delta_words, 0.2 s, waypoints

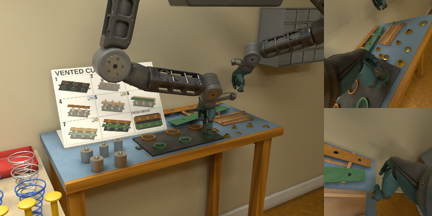R 357 389 1450, 1 100 1, -13 -1 99, 21, tips 16 22 106, 17 72 107, 6 43 74, -10 40 66. L 181 460 1153, 1 100 0, 0 0 -100, 43, tips 14 -18 124, 24 -76 126, 6 -75 125, -10 -42 61. Base. Camera 500, 0 31 95, 100 0 0

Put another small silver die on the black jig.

R right 0 open 1t500500500i500500500m500500500r500500500 L right 0 tipaway 0 open 1t500500500i501501500m500499500r500501505 B500500500
